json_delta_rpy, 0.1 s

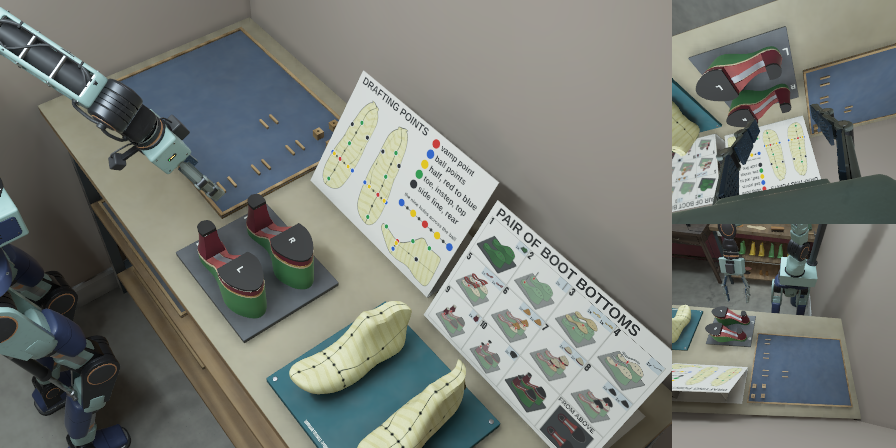R 410 -318 259, 45 1 -89, 1 100 1, 90. Base. Camera 8 -1260 1323, 39 50 -77, 79 -61 1

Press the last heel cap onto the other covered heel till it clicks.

{"done": true}
